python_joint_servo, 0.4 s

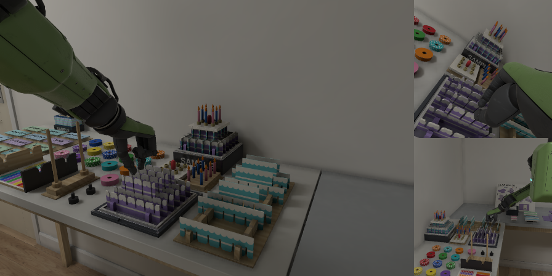R joints -43 60 124 -40 68, 332 -349 116, 12 1 -99, 98 -17 12, 0, tips 15 36 124, 16 58 126, 6 43 74, -10 40 66. Torso joints 877. Base. Camera -161 -729 367, 88 37 -29, 39 -92 0
arm.servo_j([-0.754, 1.042, 2.162, -0.700, 1.181])
arm.gripper.move(0.000)
arm.move_thumb(0.015, 0.036, 0.124)
arm.move_index(0.016, 0.058, 0.126)
arm.move_middle(0.006, 0.043, 0.074)
arm.move_ring(-0.010, 0.040, 0.066)
torso.move(0.877)
base.move(0.000, 0.000, 0.000)

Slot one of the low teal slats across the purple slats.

arm.servo_j([-0.780, 1.133, 2.183, -0.718, 1.272])
arm.move_thumb(0.016, 0.036, 0.124)
arm.move_index(0.015, 0.058, 0.126)
